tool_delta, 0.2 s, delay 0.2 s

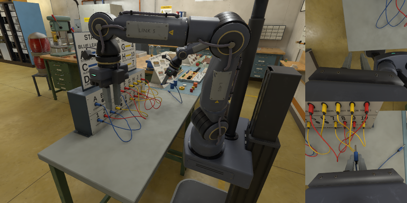R 80 361 1071, -44 89 16, 35 0 94, 12. L -125 234 480, 0 100 0, 57 0 82, 26. Base. Camera 544, 0 43 90, 100 -1 0

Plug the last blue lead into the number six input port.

R511406518495504509488 L501500500500500500500 B500500500
